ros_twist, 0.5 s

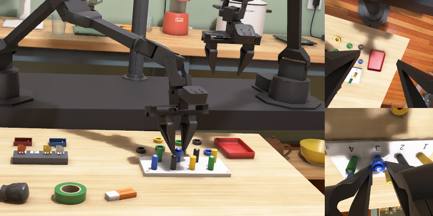R 512 -57 43, 32 5 -95, -17 99 0, 24. L 337 113 192, -6 2 -100, 7 100 1, 66. Camera 1632 -449 480, -92 28 -28, 27 96 9

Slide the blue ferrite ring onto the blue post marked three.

right_twist: {linear: {x: 0.001, y: 0.002, z: -0.035}, angular: {x: -0.01, y: 0.02, z: 0.00}}
right_gripper: {position: 0.013}
left_twist: {linear: {x: 0.000, y: 0.000, z: 0.000}, angular: {x: 0.00, y: 0.00, z: 0.00}}
left_gripper: {position: 0.066}
